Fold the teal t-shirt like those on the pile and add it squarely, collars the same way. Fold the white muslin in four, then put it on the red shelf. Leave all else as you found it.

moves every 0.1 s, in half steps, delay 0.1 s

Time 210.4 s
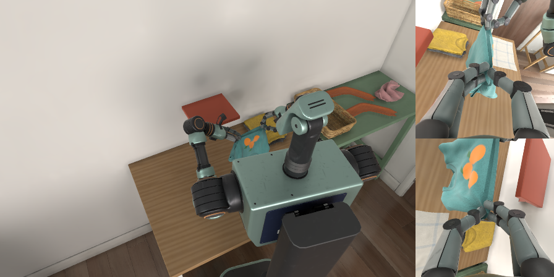C548 R559749497440577520446442560000t500494645i512506648m488510645e611758429 L525749482577558526544480413000t500513645i512500647m488497646e497758402

hold
hold
hold
hold
hold
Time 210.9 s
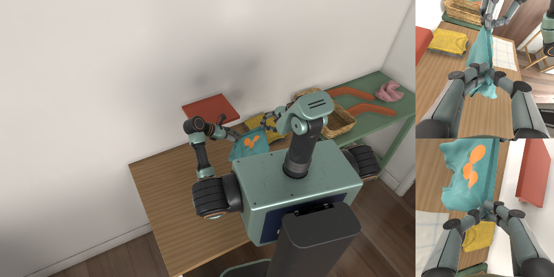C548 R559749497440577520446442560000t500494645i512506648m488510645e611758429 L525749482577558526544480413000t500513645i512500647m488497646e496758402

hold
hold
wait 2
B501498500
B503491501
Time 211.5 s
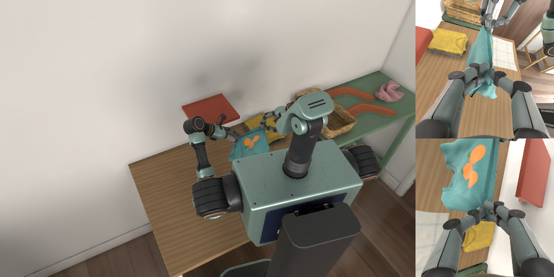C548 R559749497440577520446442560000t500494645i512506648m488510645e611758429 L525749482577558526544480413000t500513645i512500647m488497646e496758402

B508479502
B512467502
B516457503
B520448504
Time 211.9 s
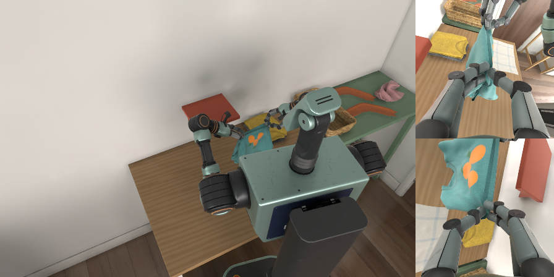C548 R567749503440577520445442560000t500494645i512506648m488510645e618758434 L532749487578557526544480413000t500513645i512500647m488497646e503758406

B522442504
B522440504
B523440504
B522444504
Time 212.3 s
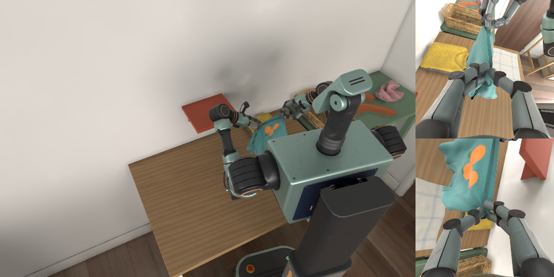C548 R588749518439577519445442559000t500494645i512506648m488510645e638758449 L554749502577558527546480413000t500513645i512500647m488497646e524758420

B519448504
B516456503
R496496494500500500500 B512467502
Lt500493497i500506497m500504498 B508478502
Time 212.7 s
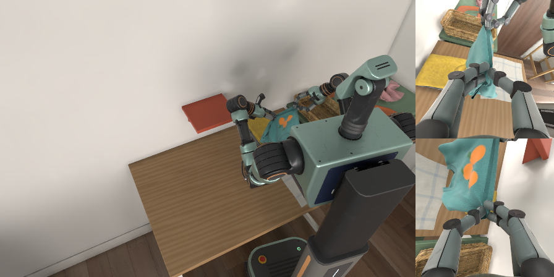C548 R606750531439577518444442559000t500494645i512506648m488510645e657758463 L571749515577558528547480414000t500513645i512500647m488497646e543758433

Lt500491497i500507497m500505498 B503491501
Lt500490496i500508496m500506497
Lt500494498i500505498m500504499
hold
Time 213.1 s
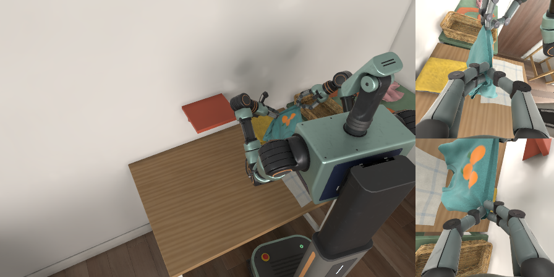C548 R608749533439577518444442559000t500494645i512506648m488510645e661758466 L573749517577558528547480414000t500512645i512500647m488497646e548758436

hold
Lt500493497m500504498
hold
hold
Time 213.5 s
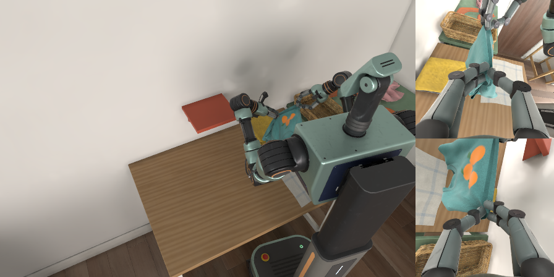C548 R608749533439577518444442559000t500494645i512506648m488510645e661758466 L574749517577558528547480414000t500513646i512500647m488498646e548758436

hold
hold
L500498498
hold
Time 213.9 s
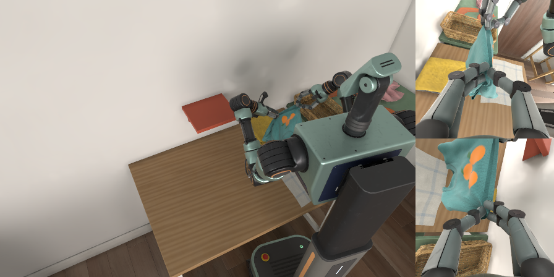C548 R608749533439577518444442559000t500494645i512506648m488510645e661758466 L574749517577558528547480414000t500512646i512500647m488497646e548758436

hold
hold
hold
hold
hold
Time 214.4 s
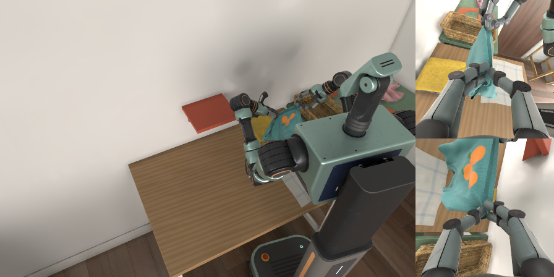C548 R608749533439577518444442559000t500494645i512506648m488510645e661758466 L574749517577558528547480414000t500512646i512500647m488497646e548758436

hold
hold
R500498498
hold
hold
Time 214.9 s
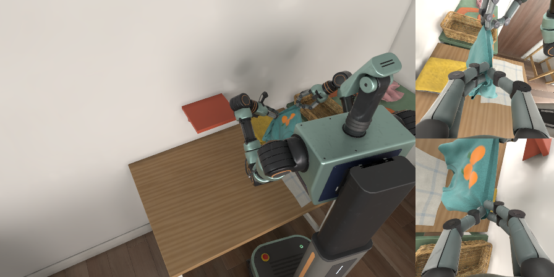C548 R608749533439577518444442559000t500494645i512506648m488510645e661758466 L574749517577558528547480414000t500512646i512500647m488497646e548758436

R498504502500502500500 L498504502500500502500
R494510506502504502500 L496510508500502506500
R490518514502504502500 L492516514500504510500
R486522520502506502500 L490522520500502514500
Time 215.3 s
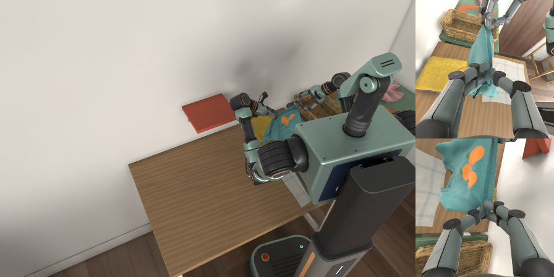C548 R607751534439576520446441559000t500494645i512506648m488510645e661758466 L573751518575560527546481414000t500512646i512500647m488497646e548757437

R483526524502506504500 L487526526500502516500
R483528526502508504500 L485528530500502518500i500506497m500505498
R483528530504508502500 L485526532500502518500t500491496i500507496m500506497
R483528532504508502500 L485526532500500518500t500490496i500508496m500507497
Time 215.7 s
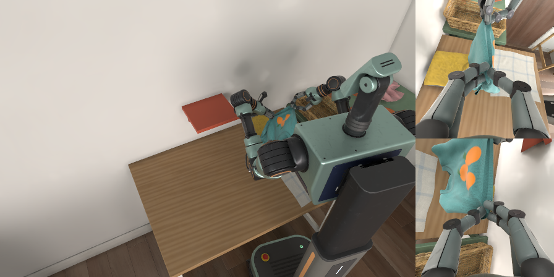C548 R603757540438575523450439562000t500494645i512506648m488510645e658759464 L570757524568569525547486413000t500512646i512500647m488497646e549755441

R483526532502508504500 L483524532502500518500t500488495i500509495m500508496
R483524534502508504500 L483524534502500516500t500487494i500510495m500509496
R485524534504508502500 L485524534502500516500t500486493i500511494m500510495
R485526532504508502500 L485526532502500518500t500488494i500510495m500509496
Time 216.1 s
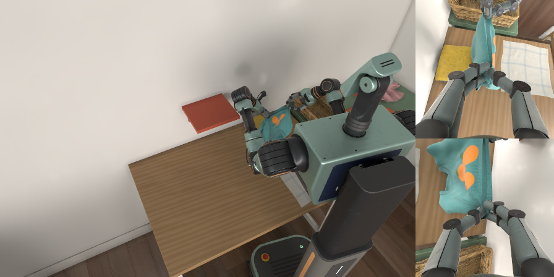C548 R599763548438573528454437563000t500494645i512506648m488510645e654759464 L566763532560576525548491413000t500512645i512500646m488498646e549751446

R483528530502506504500 L483526532504498518500t500486494i500511495
R483528532502506504500 L483526532504498516500
R485528532504508502500 L485528530504498516500
R485528530504508502500 L487528530504498516500m500510495
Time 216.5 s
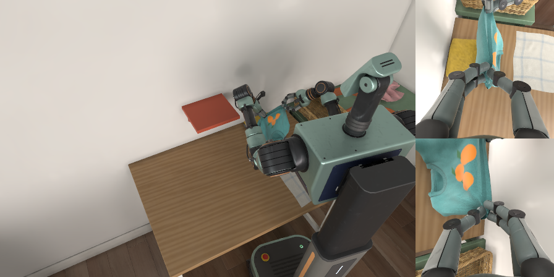C548 R596770555437571532459435564000t500494645i512506648m488510645e652758465 L563770539550583527549499413000t500512645i512500647m488498646e550748450

R487526528502506502500 L487524528504498516500
R489522524502506502500 L487522522504498514500
R492516518 L490516518504498512500
R494510512502504502500 L494510512504498508500
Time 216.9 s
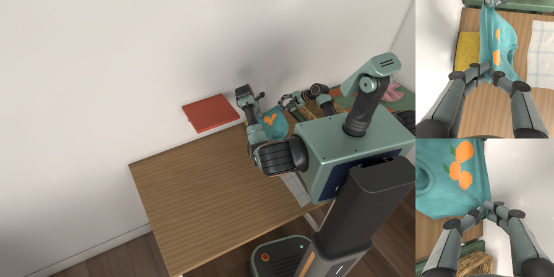C548 R593776561438570535463434565000t500494645i512506648m488510645e650757466 L560776546540587529550506413000t500512645i512500647m488498646e551746453

L498504504t500489495i500509495m500508496
R500500498 Lt500493497i500506497m500505498
R500498498 Lt500494497i500505497m500504498
hold
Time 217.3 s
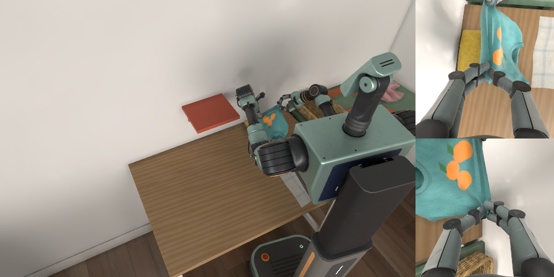C548 R592777563438569537464433565000t500494645i512506648m488510645e649756467 L559777547538587530550508414000t500512645i512500647m488498646e551745453

hold
Li500505498
R500498500 L498500500500500502500
R498504504 L498504504500500504500
R496510510500502500500 L496508510502500508500
R494516516500504502500 L494514516504500510500
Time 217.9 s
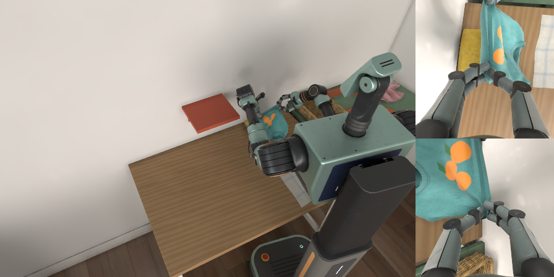C548 R592778564438569537464433565000t500494645i512506648m488510645e649756467 L559778548536588530550509414000t500512645i512500647m488498646e551745453

R491522522500504502500 L490520520506498512500
R489526526502506502500 L487524524506498514500
R487524526504506502500 L487526526506498516500t500493497i500506497
R485526526502506502500 L487526526506496516500t500491497i500507497m500506498
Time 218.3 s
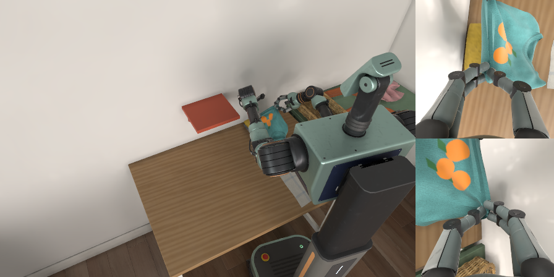C548 R590783569438568539468433566000t500494645i512506648m488510645e648754470 L557783553527590534549517415000t500512645i512500647m488498646e552743455

R485526526502506502500 L487526526508496516500t500490496i500508496m500507497
R487528526502506502500 L487526526508496516500t500488495i500509495m500508496
R487526526502506502500 L487526526508496516500t500487494i500510495m500509496
R487524528502506502500 L487524526508496516500t500486493m500509495
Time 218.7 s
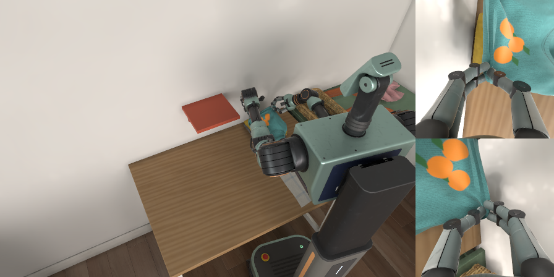C548 R587790575439567542471431567000t500495645i512506648m488509645e646752473 L554789560516591538549526417000t500512645i512500646m488498646e553741457

R485526528502508502500 L485526526510496516500
R485528526502508504500 L485528526510496516500
R487528524502506504500 L487528524510496516500
R491526522502506502500 L490526520510496514500t500487494i500510495
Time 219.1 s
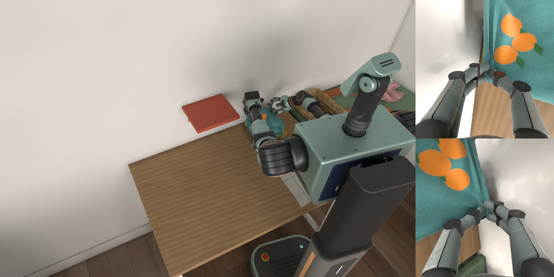C548 R583796582439565546476430567000t500495645i512506648m488509645e643747478 L551795566504590544548537420000t500512645i512500646m488498646e553738460

R494524518 L492526514508496512500
R496518510502504500500 L494518510506496510500
R498510506 L496512504504498508500
R500504500 L498504500
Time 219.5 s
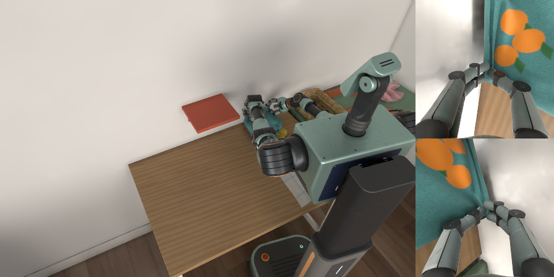C548 R582801585440564548479429568000t500495645i512506648m488509645e642741484 L549801570495587548546545423000t500511645i512500646m488498646e553734463

hold
R502498496
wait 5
R500496496 L500498496
R498496494t500508495i500492495m500497498 L502498496t500491496i500504497m500504498
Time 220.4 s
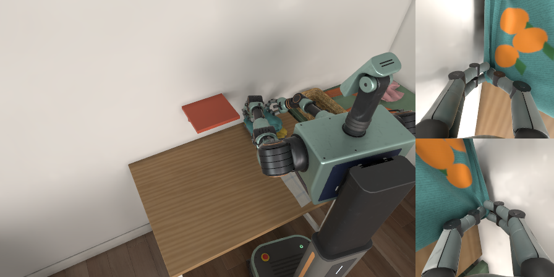C548 R581802586440564548479429567000t500495645i512506648m488509645e641740485 L549801570494587549546546424000t500511645i512500646m488498646e553734463

Rt500496499i500503498m500503501 Lt500500499i500492500m500493500
Rt500487500i500511499m500508501 Lt500507500i500483500m500485501
Rt500485501i500512500m500509502 Lt500509500i500482500m500484500
Rt500487501i500512500 L500496496502500500500t500509501i500485500m500486500
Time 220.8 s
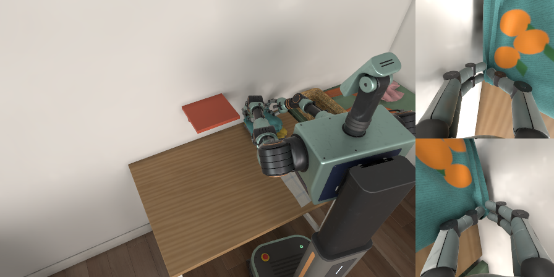C548 R581802586440564548479429567007t500488645i512511646m488513646e641740485 L549801570494587549546546424006t500514645i512491646m488490646e554734463

R498496496502502500500t500494501i500506501 L500496496504500498500t500504500i500493500m500494500
R498492494504504500500i500502500 L502494494t500502501
R500484492502500500500 L500484494500502496500
R502476490498496500500 L502476492496502492500
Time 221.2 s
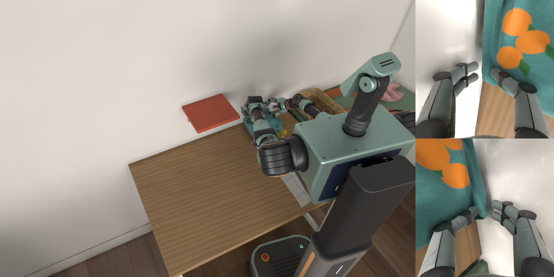C548 R581801585441563550480428567022t500480646i512519647m488518647e641741484 L549801570495586550546546424022t500520645i512481646m488481646e554735462

R506466488498494500500t500501500 L502466488492502490500
R506460484498494498500 L504460484490504488500t500499500
R508460480498494498500 L507460478490504486500
R507462476498494498500 L507462476490504484500
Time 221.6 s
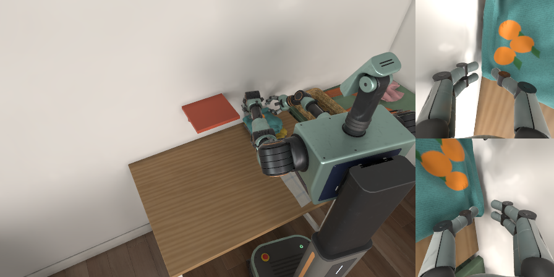C548 R582794583440565547477429567021t500480646i512519647m488519647e642745481 L550794568503589545547539421022t500520646i512481646m488481646e553736461

R509468474498494498500 L507468476492504486500
R507472476 L505472476494502488500
R506480482500496500500 L507480478494502490500
R504484486 L504486484496502494500
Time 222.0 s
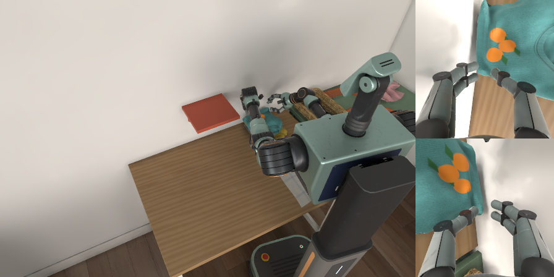C548 R584788578439566544474430567021t500480646i512519647m488519647e643748476 L552788563513590541549529418021t500519646i512481646m488481646e552738460

R504492490 L502492492
hold
R500498498
hold
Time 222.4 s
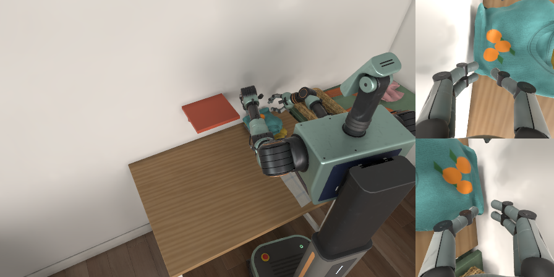C548 R584787577438566543473430566021t500480646i512519647m488519647e644750475 L552787562515591539549527417021t500519646i512481646m488481646e552739459

R500496496t500496500i500503500m500504500 L500496496500500498500t500505499i500496500m500496500
R504490490500498498500t500491500i500509500m500509500 L502490492498500496500t500509499i500491500m500491500
R508482484 L504482484498500494500t500509500
R513474476498496498500 L509474476498502490500
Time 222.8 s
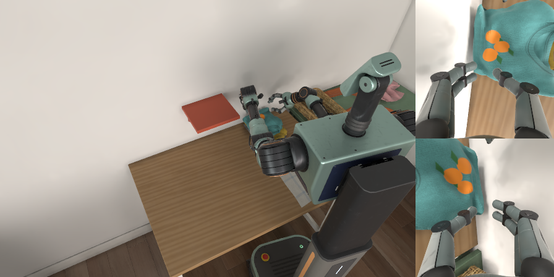C548 R585786576438566543472431566031t500475646i512523647m488523647e644750475 L553786561517591538550526417031t500525645i512476646m488476646e552739459

R517466468498494498500 L511468468496502486500
R521460463498494496500 L513462462494502484500
R523460457498492496500 L513460458494504482500
R523462455498492496500 L515462456492504482500
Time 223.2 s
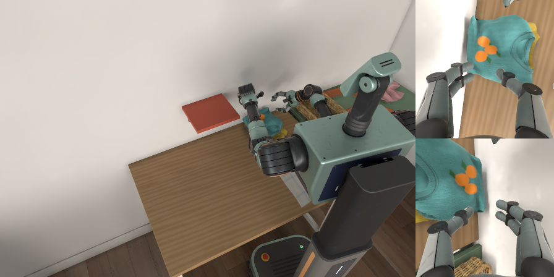C548 R589779570438568540468432566039t500472646i512528647m488527647e646753471 L555779554527589536551518416039t500529646i512472646m488472646e552742456

R525462455496492496500 L515464454490504482500
R527466455496492496500 L517468454490504482500
R527468453498490496500 L517470454490502484500
R523474455498490498500 L517474456490502486500
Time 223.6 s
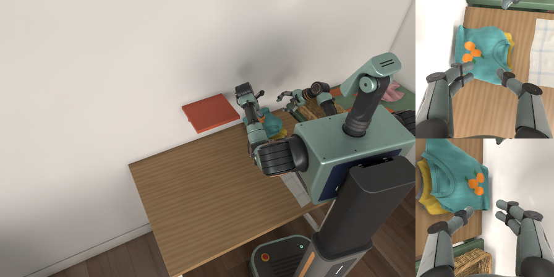C548 R595772560438571535462434565039t500471646i512528647m488527647e650756467 L559772545539587530550507414040t500529646i512472646m488472646e551745453

R521478459498492498500 L515478460490504488500
R519482466498494498500 L511482468492504490500
R513486476498496498500 L507488476494502494500
R506494488 L504494486
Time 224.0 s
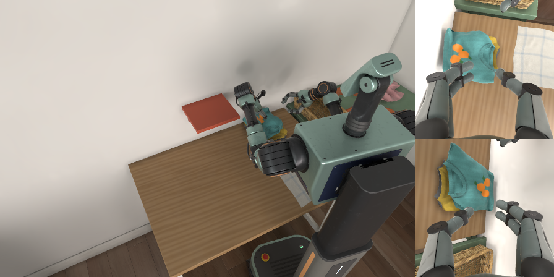C548 R599768552438572531457436564039t500471646i512528647m488527647e654759464 L562768537547585524549497413040t500529646i512472646m488472646e550747451

L502498494498500498500
R500498498
hold
B499500499
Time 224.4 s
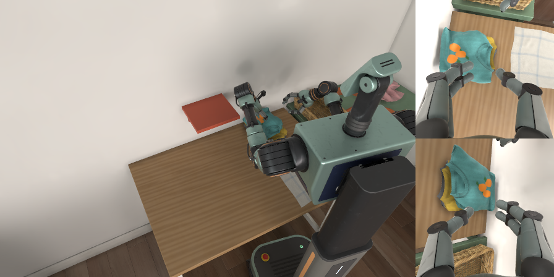C548 R599768551438572530457436564039t500471646i512528647m488527647e654759463 L562768536548585522549496413040t500529646i512472646m488472646e550747451

B492497495
B479493488
B465489479
B454485472
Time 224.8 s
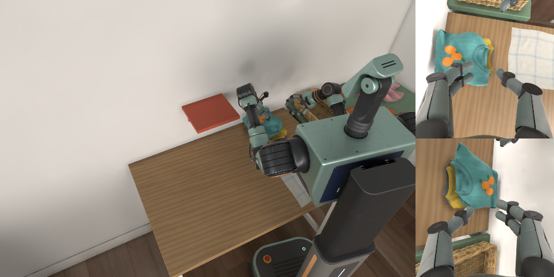C548 R605768547439573531458437565039t500471646i512528647m488527647e658759459 L568769534549585521547495412040t500529646i512472646m488472646e554748448

B446483468
B444482468
B447484469
B455486473
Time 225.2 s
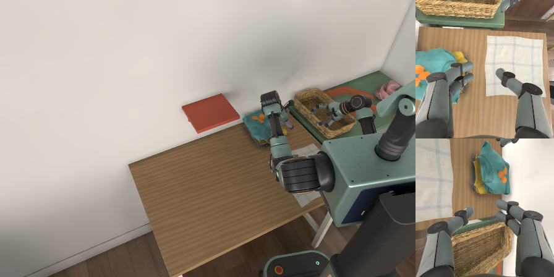C548 R633767525442572538465436568039t500471646i512528647m488527647e675759435 L595767514550585517538496408040t500529646i512472646m488472646e570748433

B466490479
B481494487
hold
hold
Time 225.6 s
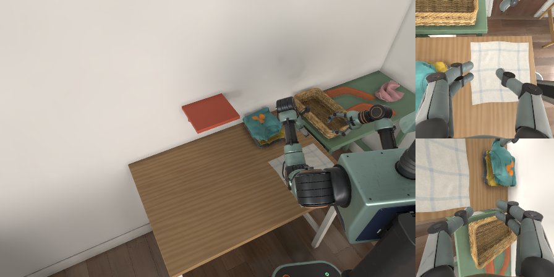C548 R647767512444572541469436570039t500471646i512528647m488527647e686759418 L608767504551585514533496406040t500529646i512472646m488472646e581747423

hold
hold
hold
hold
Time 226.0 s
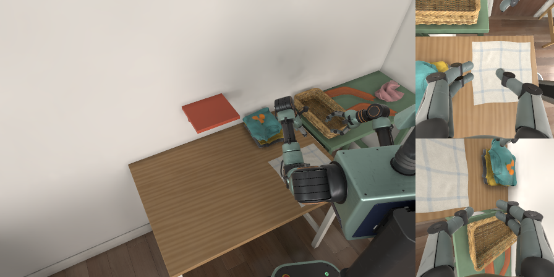C548 R646768514444572540468436570039t500471646i512528647m488527647e685759418 L607768506551585514533495406040t500529646i512472646m488472646e581747423

hold
hold
hold
hold
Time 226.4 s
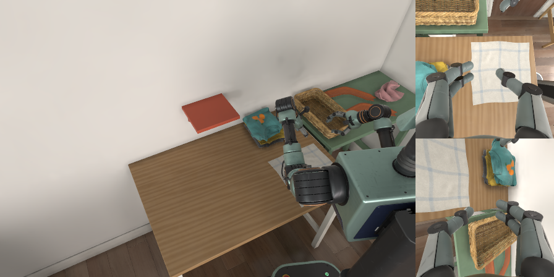C548 R646768513444572540468436570039t500471646i512528647m488527647e686759418 L607768505551585514533496406040t500529646i512472646m488472646e581747423

R502500490498500498500t500501500i500499500m500499500 L492500494504500504500
R504504484496500496500 L482504492508500506500
R505508480492500494500 L470510491514500510500
R505512478490500490500i500499500 L458514493518500514500
